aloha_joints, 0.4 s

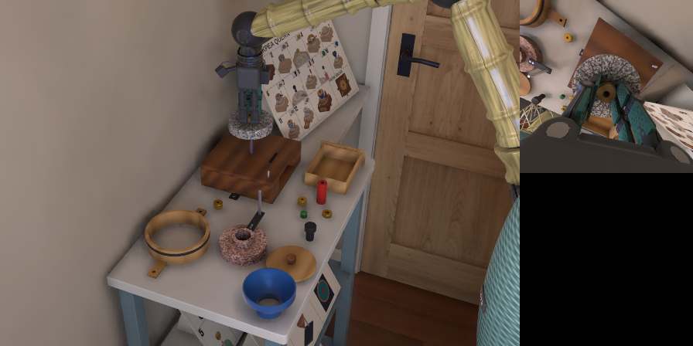R joints 153 14 -9 88 -9 -64 -11, 769 -441 209, 0 1 -100, 0 -100 -1, 29. Torso joints 527. Camera 505 1055 1158, 13 -79 -60, -99 -16 0
[2.667, 0.251, -0.156, 1.528, -0.156, -1.109, -0.185, 0.26, 0.527]

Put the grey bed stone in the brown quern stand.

[2.658, 0.270, -0.170, 1.520, -0.167, -1.100, -0.203, 0.00, 0.527]
